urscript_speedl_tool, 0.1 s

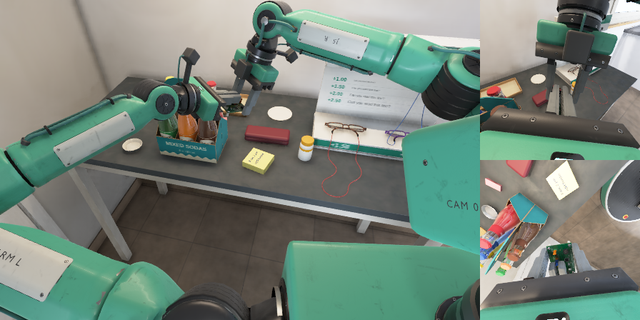R -2 394 619, -34 94 -8, 58 15 -80, 44. L -18 370 613, 73 34 59, 58 15 -80, 4. Camera 642, -1 69 72, 100 1 0

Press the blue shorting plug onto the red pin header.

speedl(in_tool([0.000, 0.000, 0.000, 0.00, 0.00, 0.00]), a=5) # right
rq_move(176) # right
speedl(in_tool([-0.011, -0.003, 0.000, 0.00, 0.00, 0.00]), a=5) # left
rq_move(255) # left
